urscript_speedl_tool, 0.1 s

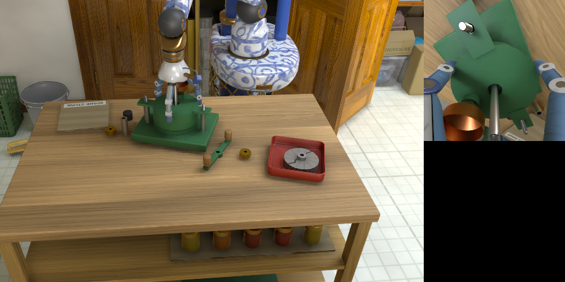R -95 665 1091, 1 100 -1, -94 1 -34, 128, tips 0 -72 148, 64 36 147, -62 35 147. Base. Camera 761, 1 59 81, 100 -2 0

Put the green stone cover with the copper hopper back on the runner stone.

speedl(in_tool([0.000, 0.000, 0.000, 0.00, 0.00, 0.00]), a=5)
rq_move(23)
set_thumb([0.000, 0.000, 0.000])
set_index([0.000, 0.000, 0.000])
set_middle([-0.003, 0.012, 0.000])
set_base([0.000, 0.000, 0.00])
